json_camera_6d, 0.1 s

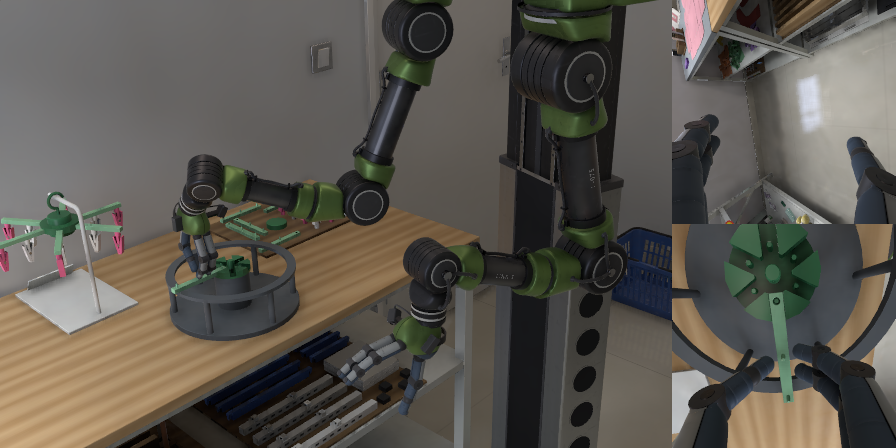R -302 96 1829, 6 92 38, 68 24 -69, 19, tips 0 -19 146, 12 17 147, -12 18 147. L 70 280 1398, -60 80 2, 67 49 56, 126, tips 0 75 145, 12 -74 147, -12 -74 147. Base. Camera 955, -5 -91 -41
{"right": {"position": [-0.302, 0.096, 1.829], "rotation": [0.732, -0.301, 0.612, 0.679, 0.241, -0.694], "gripper": 0.019, "thumb": [0.000, -0.019, 0.146], "index": [0.012, 0.017, 0.147], "middle": [-0.012, 0.018, 0.147]}, "left": {"position": [0.070, 0.280, 1.398], "rotation": [-0.442, -0.345, 0.828, 0.669, 0.488, 0.560], "gripper": 0.126, "thumb": [0.000, 0.075, 0.145], "index": [0.012, -0.074, 0.147], "middle": [-0.012, -0.074, 0.147]}, "base": [0.000, 0.000, 0.000]}

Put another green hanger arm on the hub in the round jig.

{"right": {"position": [-0.299, 0.053, 1.863], "rotation": [0.831, -0.257, 0.493, 0.553, 0.291, -0.781], "gripper": 0.019, "thumb": [0.000, -0.019, 0.146], "index": [0.012, 0.017, 0.147], "middle": [-0.012, 0.018, 0.147]}, "left": {"position": [0.070, 0.280, 1.398], "rotation": [-0.442, -0.345, 0.828, 0.669, 0.488, 0.560], "gripper": 0.126, "thumb": [0.000, 0.075, 0.145], "index": [0.012, -0.074, 0.147], "middle": [-0.012, -0.074, 0.147]}, "base": [0.000, 0.000, 0.000]}
